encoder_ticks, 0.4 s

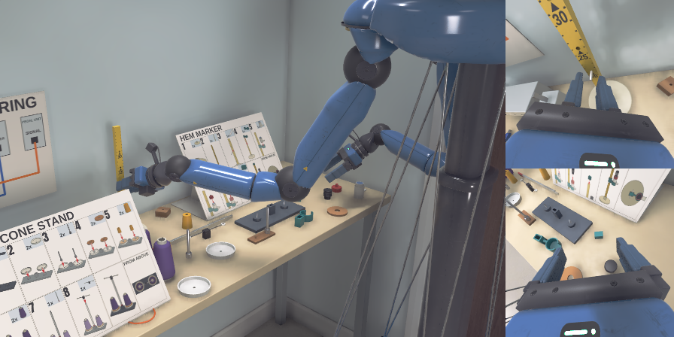R joints 8 -24 125 42 -70 124, 409 -120 118, 55 55 -62, 71 -71 0, 94. L joints 32 22 78 24 -39 119, 689 523 171, 87 23 -44, -3 -87 -50, 27. Torso joints 693. Base. Camera -635 1386 822, 64 -68 -36, -73 -68 1
2136,1779,3472,2521,1251,3459,94,2408,2295,2933,2324,1602,3405,27,693,0,0,2048

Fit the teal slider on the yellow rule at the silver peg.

2074,1786,3438,2553,1259,3416,83,2416,2243,3042,2309,1547,3428,27,693,0,0,2048
